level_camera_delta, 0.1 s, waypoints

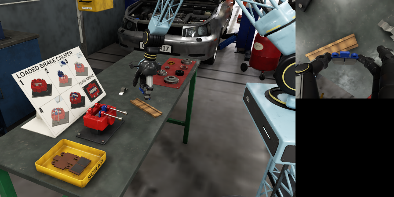R -7 545 1064, -14 99 -4, -26 0 97, 69, tips 0 -48 176, 30 95 177, 0 45 178, -30 96 176. Base. Camera 620, 1 48 87, 100 -2 0

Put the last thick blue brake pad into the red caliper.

R514498507491474518486t500525495i500500500m500463490r500500500 B500500500
